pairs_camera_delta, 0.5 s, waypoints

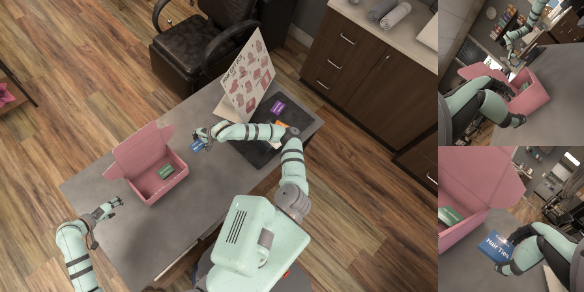R -87 -16 1284, -16 56 81, -69 -65 31, 43, tips 13 10 104, 18 65 105, 3 65 105. L -405 249 1118, 21 12 97, -55 83 2, 40, tips 13 -13 105, 18 -65 105, 3 -65 105. Base. Camera 1252, 4 -46 -89

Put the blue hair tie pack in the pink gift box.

R: position x=-146 y=+79 z=-49 rotation rx=-0.1 ry=-0.6 rz=-0.4 grip=-14 thumb thumb_x=+1 thumb_y=+14 thumb_z=-2 index index_x=+0 index_y=-9 index_z=-2 middle middle_x=+0 middle_y=-5 middle_z=-1 | L: position x=-1 y=+1 z=+0 rotation rx=+0.1 ry=+0.0 rz=+0.0 grip=-1 thumb thumb_x=+0 thumb_y=+1 thumb_z=+0 index index_x=+0 index_y=+1 index_z=+0 middle middle_x=+0 middle_y=+1 middle_z=+0 | base forward=+0 left=+0 turn_left=+0.0
